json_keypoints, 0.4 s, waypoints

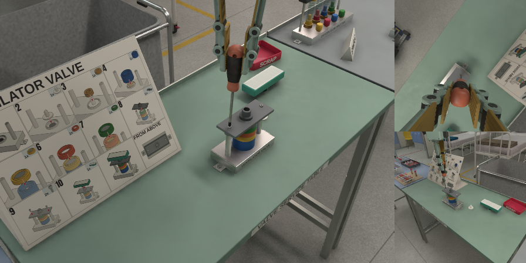R 839 489 289, 0 1 -100, 88 48 0, 31. Camera 378 1066 736, 53 -54 -66, -71 -70 0
{"arm": {"points": [839.1, 487.8, 409.3, 816.5, 476.3, 289.3, 860.9, 500.9, 289.3]}}

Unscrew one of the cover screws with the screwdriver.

{"arm": {"points": [841.3, 490.0, 406.3, 837.2, 480.8, 286.3, 844.4, 499.4, 286.3]}}
